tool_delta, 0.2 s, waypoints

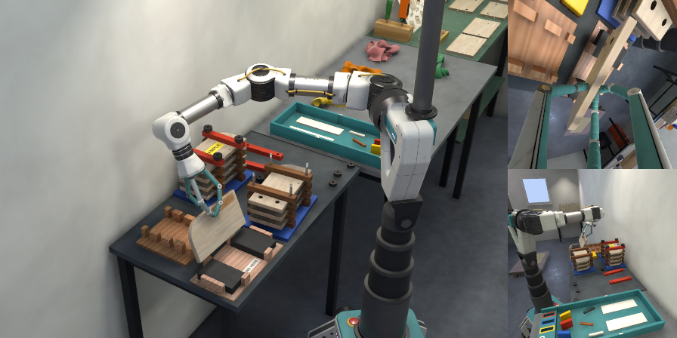R -126 1274 1589, 38 89 -25, 75 -45 -48, 8, tips 0 -13 197, 4 8 196, -3 8 196. Base. Camera 1437, 0 57 82, 100 0 0

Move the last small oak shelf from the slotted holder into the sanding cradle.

R501552531480500500552t500539482i460471472m538471473 B500500500
